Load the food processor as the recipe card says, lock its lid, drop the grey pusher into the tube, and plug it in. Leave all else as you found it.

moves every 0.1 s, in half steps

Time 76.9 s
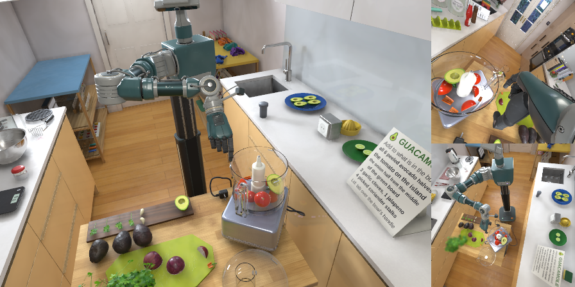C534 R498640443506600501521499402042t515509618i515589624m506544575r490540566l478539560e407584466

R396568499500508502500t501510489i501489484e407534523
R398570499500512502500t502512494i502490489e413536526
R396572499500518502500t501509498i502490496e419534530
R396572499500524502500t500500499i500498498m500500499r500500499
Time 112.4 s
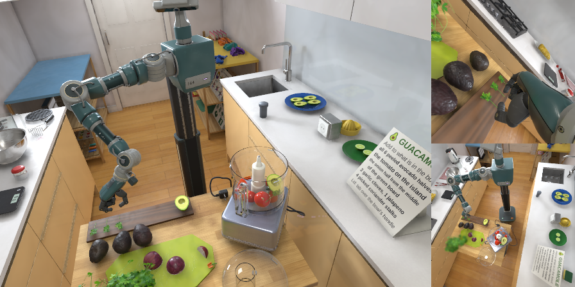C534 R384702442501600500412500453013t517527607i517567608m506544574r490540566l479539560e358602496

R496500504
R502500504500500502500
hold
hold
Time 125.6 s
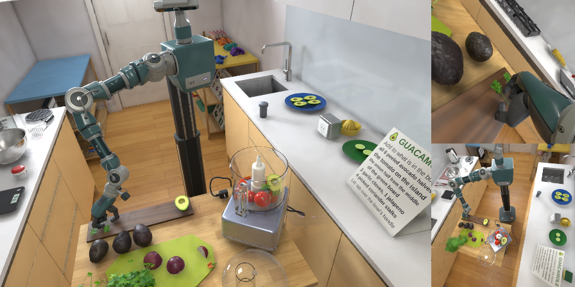C534 R370722440500600500420500439012t517527607i517566607m506544574r490540566l479539559e360607494

hold
hold
Rt500505500i500495501
hold
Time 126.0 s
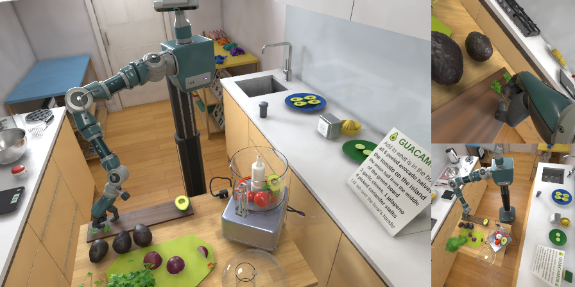C534 R370722440500600500420500439009t517530607i518564608m506544574r490540566l479539559e360607494

Ri501495500
Rt500502500i501495500
Ri501495500
Rt500497500i499500500
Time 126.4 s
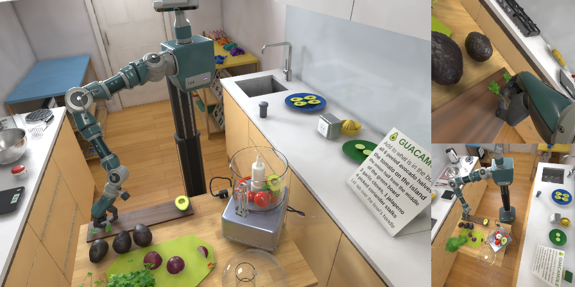C534 R370722440500600500420500439004t517532607i519559608m506544574r490540566l479539559e360607494

Rt500500499i500499499r500500499
Rt501504498i501497498m500500497r500500497l501500497
Rt501507497i501494497
Rm500500497r500500497
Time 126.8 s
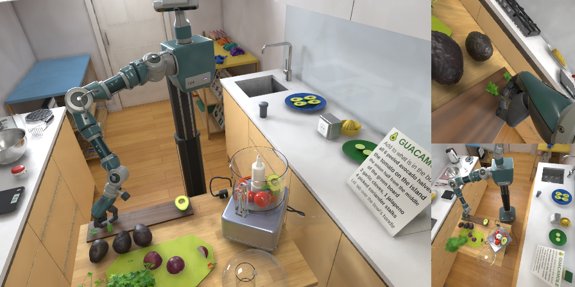C534 R370722440500600500421500439001t518534605i519557606m506544571r491540563l479539557e360607494

Rt500503499i500497499m500500497r500500497l501500497
Rt500501500i500499500m500500497
Rm500500497r499501497l500501498
R500494502i500498500m500500497
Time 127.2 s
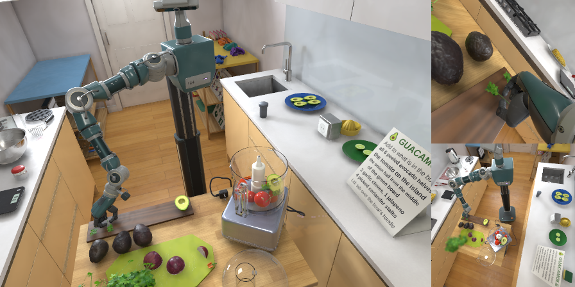C534 R370722440500600500421500439001t518534606i519557607m507544568r490540560l479539554e360607494

R500488502m500500499
R500482504
R504468504t500502499i501496499r500501500
R508446502500498500500
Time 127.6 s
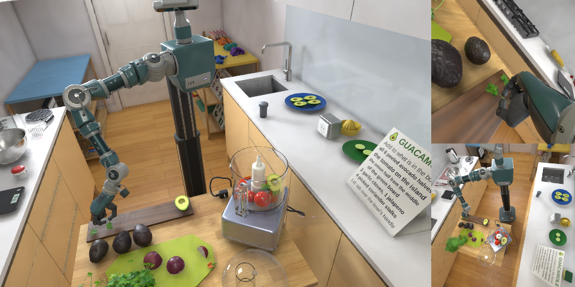C534 R371716440500600500421500439001t518534606i519557608m507544567r490541559l479540554e359605495

R526428501500490500500
R556416497500478500500
R586416496500468500500t500503499i500496498m500500499
R606424495500460500500t500504499r500501498l500501499
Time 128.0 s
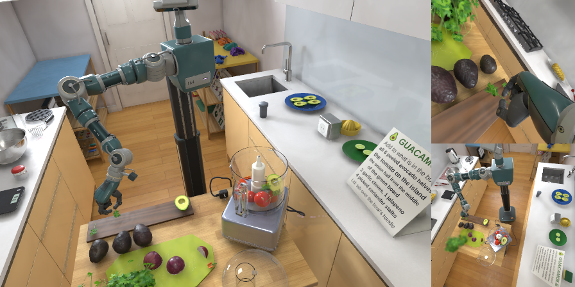C534 R384699439500600500433500426001t517534606i519556608m507544566r490541559l479540554e354600501

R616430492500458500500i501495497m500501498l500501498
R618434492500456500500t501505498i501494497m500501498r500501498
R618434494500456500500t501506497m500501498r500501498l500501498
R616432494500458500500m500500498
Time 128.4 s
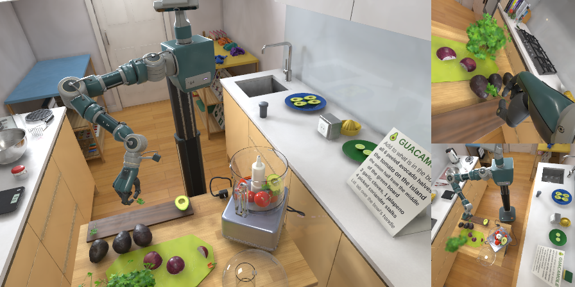C534 R409685437500600500460500408001t517534606i519556607m507545564r490543557l478542551e356600499

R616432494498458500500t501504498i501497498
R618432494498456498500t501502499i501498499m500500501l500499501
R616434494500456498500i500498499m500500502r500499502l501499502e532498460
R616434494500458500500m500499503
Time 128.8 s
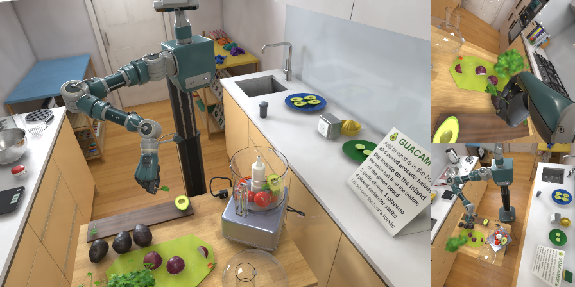C534 R434671434500600500491500400001t518534606i519556608m507545565r490542557l478541552e361601492

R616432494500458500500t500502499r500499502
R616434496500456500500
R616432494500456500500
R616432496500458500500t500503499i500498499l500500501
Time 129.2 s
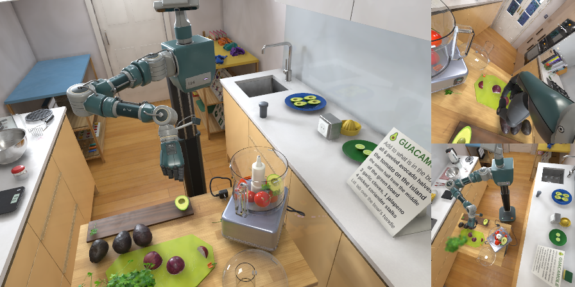C534 R459657432499600500523500403000t518536605i519554607m507544566r490542559l479541553e373599481

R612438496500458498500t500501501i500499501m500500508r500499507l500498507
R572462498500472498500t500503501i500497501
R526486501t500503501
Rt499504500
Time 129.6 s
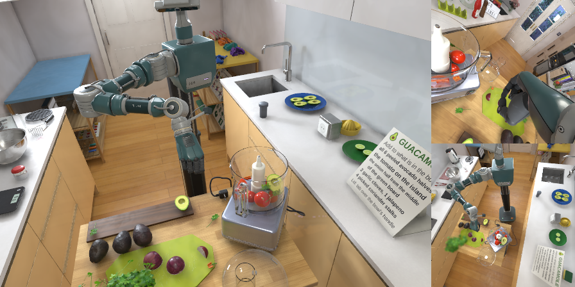C534 R472650431500600500539500408000t518539606i519552608m507544574r490541565l479539560e382598475

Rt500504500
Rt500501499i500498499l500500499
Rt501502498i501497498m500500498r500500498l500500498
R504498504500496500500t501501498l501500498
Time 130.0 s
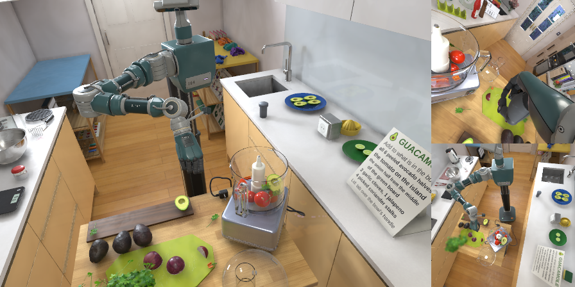C534 R471650431500600500539500408000t518540606i519552608m507544573r490541565l478539559e382598475

R506498510500484500500t500497500i500503500
R509502516500472500500t499491501i498511500m499500501r500500501l500500501
R515508521498460500500t500488501i498514500m499500502r500500502
R519520523498452500500t500490501i498511500
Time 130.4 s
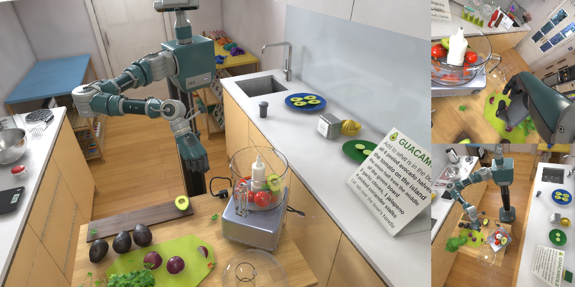C534 R474652434500600500560500420008t517530607i518563608m506544573r490540565l479539559e380599476

R519546523500450502500t500495500l500500501
R517578519500456500500
R511604513500474498500
R502620508e514534495
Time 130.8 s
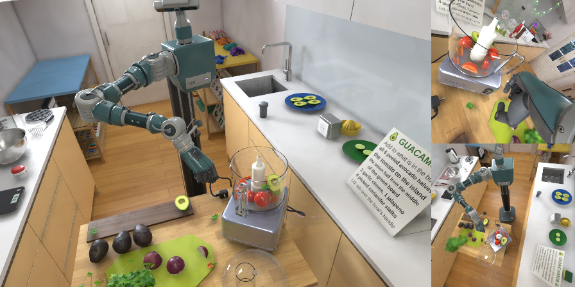C534 R477670437500600500578500438013t517527607i517567608m506544574r490541566l478539560e381604476

R500628506
R500624504
R500614504
R500598504
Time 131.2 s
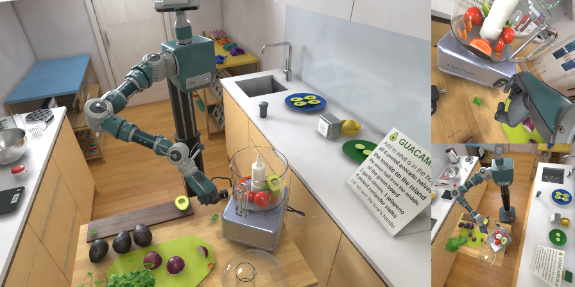C534 R477696437500600500578500437013t517527607i517567608m506544574r490541566l478539560e385613475

R500572506
R500544504
R502520504
hold
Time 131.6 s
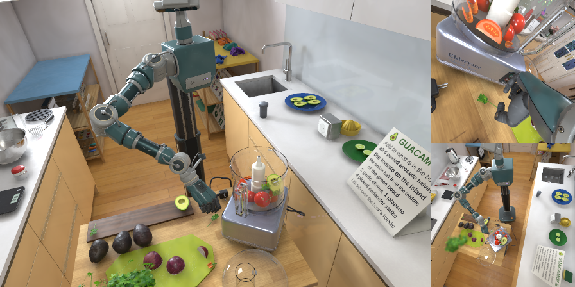C534 R477704437500600500578500437013t517527607i517567608m506544574r490541566l478539560e388619475

R500500502
hold
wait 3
R500528500500502500500e512508497
R498558498
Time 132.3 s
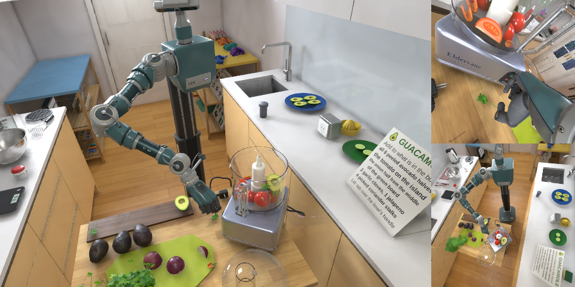C534 R476706437500600500577500437013t517527607i517567608m506544574r490541566l478539560e389619475

R498574500500502500500
R498570502
R500556504500502500500
R500540504
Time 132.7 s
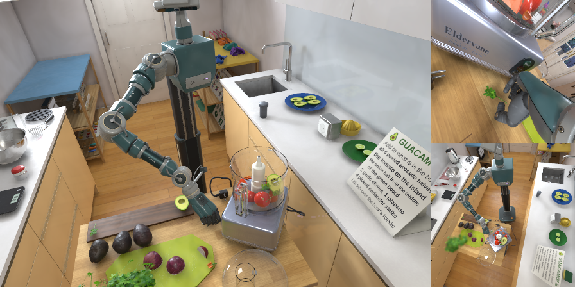C534 R476721436500600500577500436013t517527607i517567608m506544574r490541566l478539560e393627475

R500522502
R500508502
hold
hold
R500500504
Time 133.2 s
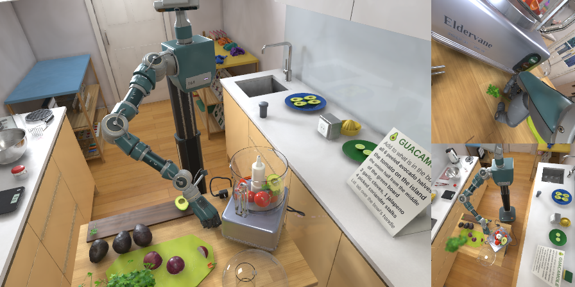C534 R476724436500600500576500436013t517527607i517567608m506544574r490541566l478539560e394629476

R500502504
R500502504
R500504504
R500498504
hold
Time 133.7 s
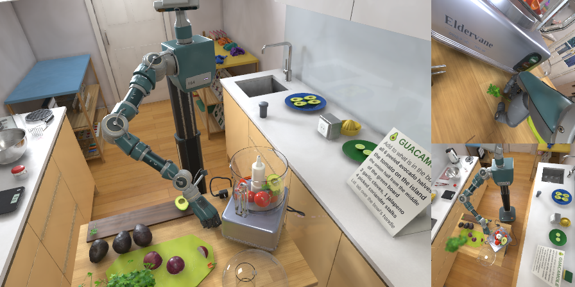C534 R476724436500600500576500436013t517527606i517567607m506544574r490541566l478539560e394629476

hold
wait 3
Rt500505500i500495500
hold
Ri500495500
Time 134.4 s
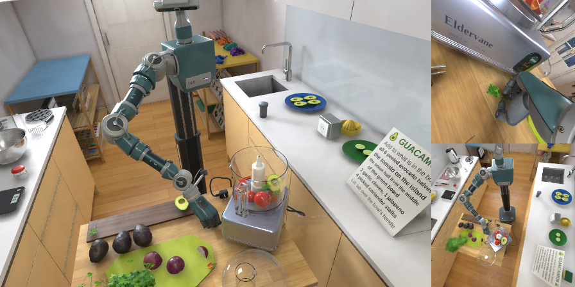C534 R476724436500600500576500436007t517531607i518563608m506543574r490541566l478539560e394629476

Rt500502500i500495500
Ri501495500
Rt500502500i500495500
Rt500499499i500499499
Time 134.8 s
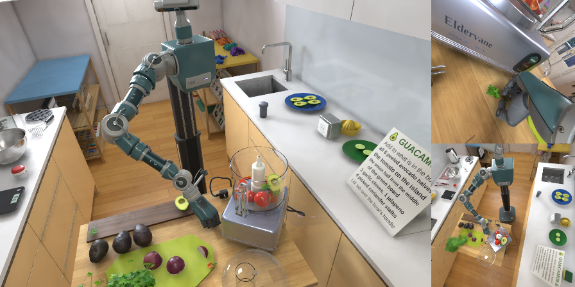C534 R476724436500600500576500436004t517532607i518559608m506543574r490541566l478539560e394629476

Rt500501498i500498498r500500499l501500499
Rt501504497i501496497m500500497r500500497l501500497
Rt501505498i501495498
Rm500500497r500500497l501500497
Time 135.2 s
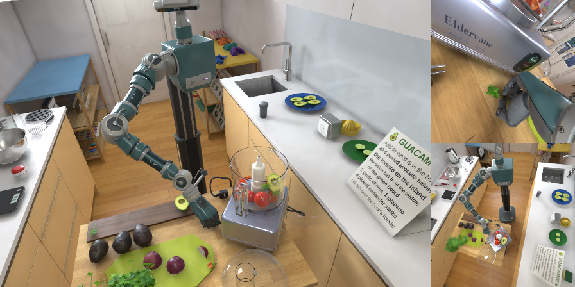C534 R476724436500600500576500436002t518534605i519558607m506544571r490540563l479539557e394629476

Rt500505499i501494498m500500497r500500497l501500497
Rt500505498m500500497
R502494502t500506498m500500497r499500497l500500498
R500488502i501494498m500500497l500500498
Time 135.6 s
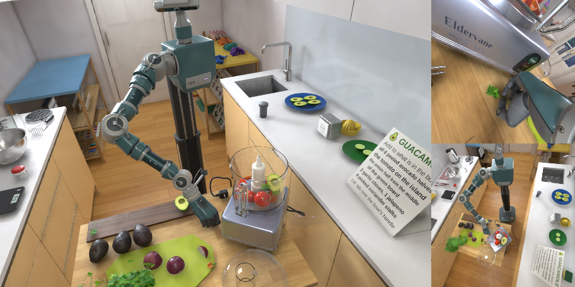C534 R476724436500600500576500436001t517534606i519557608m506544567r490540559l479539554e394629476

R500482502i501494497m501500497r500501497
R500470504m501500497l500501498
R500450504
R500424502t501506497m500501498r499501499l500501499
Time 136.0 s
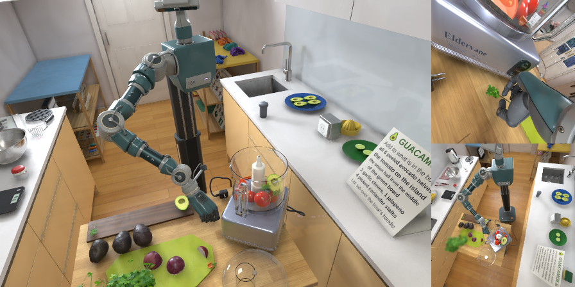C534 R476718436500600500576500436001t517534606i519557608m507544564r490541557l479540552e392626476

R500398502
R500382502
R500374504r500501499l500501499
R502370502500500502500e476440499
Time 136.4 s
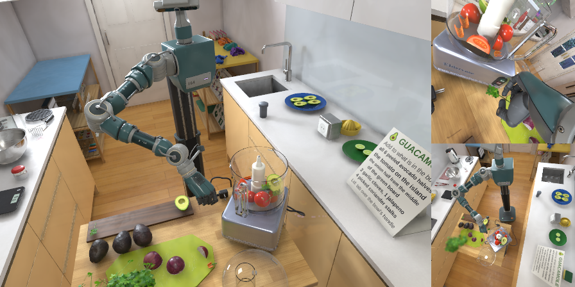C534 R476690436500600500576500435002t518534606i519557608m507545563r490542556l478541551e385614475

R502370502e478442501
R502372502e476450505
R500372502e478458507
R504370502e490462502
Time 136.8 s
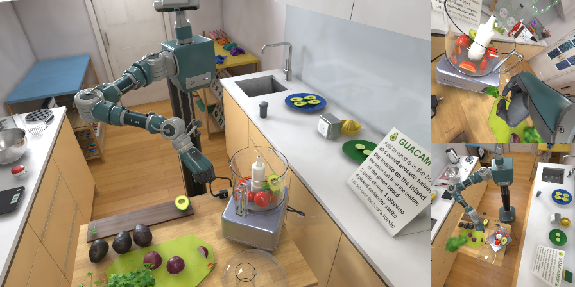C534 R476663436500600500576500435002t518534606i519557608m507545563r490542556l478541551e380603476

R510370501e498460498
R534384498500502500500
R568406495
R600436489500504500500
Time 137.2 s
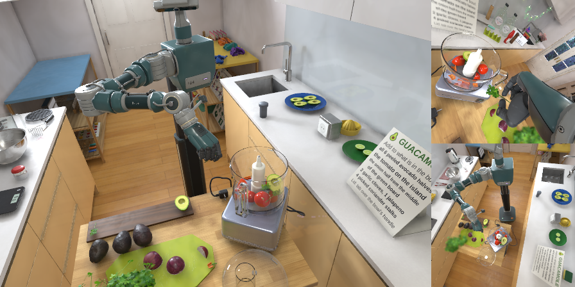C534 R485640435500600500576500435002t518534606i519557608m507545563r490542556l478541551e385596473

R617468484500504500500
R625490484500504500500
R625498484498506500500e619490472
R625500486498506500500
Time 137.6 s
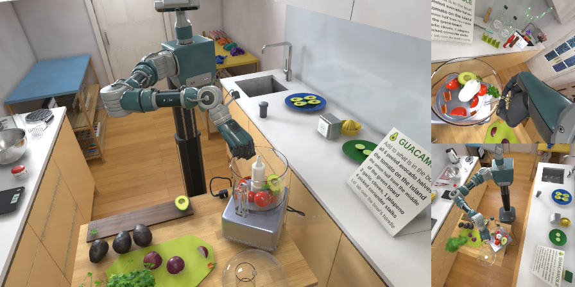C534 R512638430499600500573501432002t518534606i519557608m507545563r490542556l478541551e411594464

R623502486498506500500
R610520489
R584544492498504498500
R550556494
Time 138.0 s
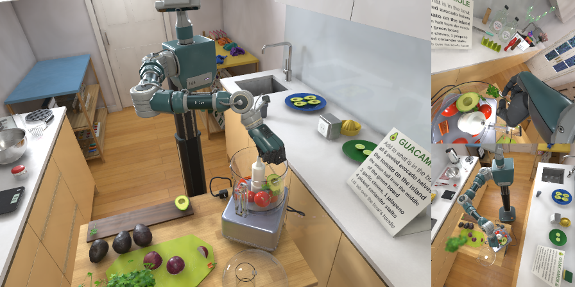C534 R534644427499600501571501430002t518534606i519557608m507545563r490542556l478541551e434596464

R520552497
R504536500
R500518504
R500506504
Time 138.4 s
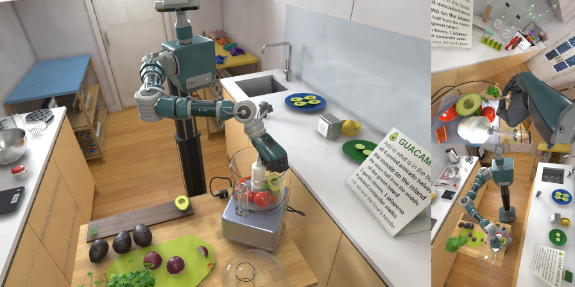C534 R535650426500600500571500430002t518534606i519557608m507545563r490542556l478541551e437600464

hold
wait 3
R500498504
hold
R500498506
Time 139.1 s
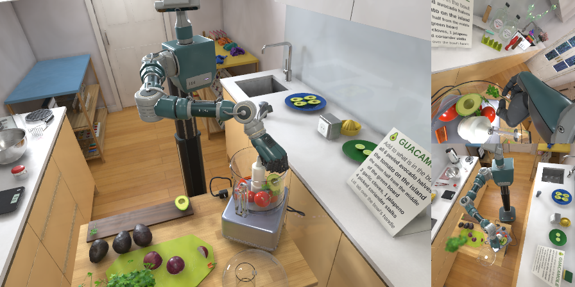C534 R535651426500600500571500430002t518534606i519557608m507545563r490542556l478541551e437600464

hold
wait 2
Rt501503499i501497498
R500498504t501500500i500499500
Rt500499500i500501500
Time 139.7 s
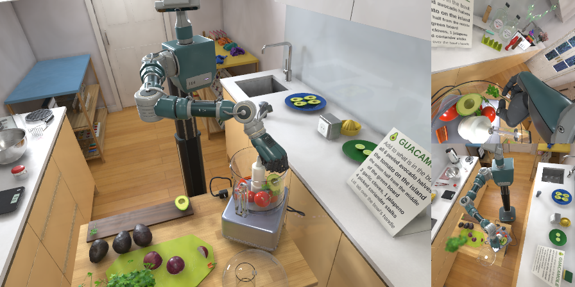C534 R535651426500600500571500430002t518534606i519558608m507545563r490542556l478541551e437600464

Rt500498500i500501500
Rt499497499i500502499
Ri500502499
R500498502t499494500i499507500m500499504r500500503l500500502
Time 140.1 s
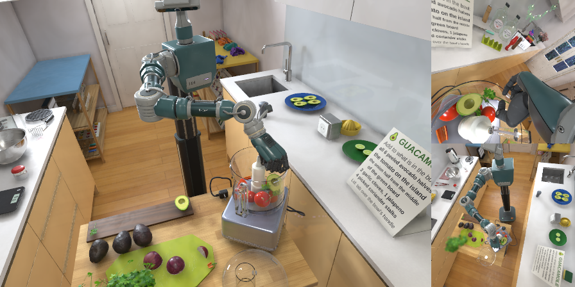C534 R535650426500600500571500430007t517531606i518560607m507545563r490542556l478541551e437600464

Rt500496501m500498507r500499504l500499503
Rm500498507r500497504l501498506
Rm499500506r500499505l500499504
Rm499501504l500500502
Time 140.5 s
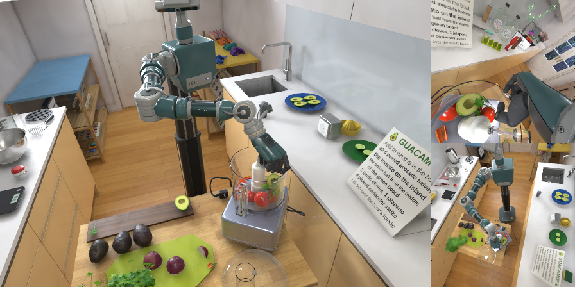C534 R534650426500600500571500430013t517527607i518566608m506542571r490540561l478540556e437600464

R500496506m500501503r500500504l500500502
R492484500r500500502
R480464491500502500500r500500502e486478497
R451462476500504500500l501500501
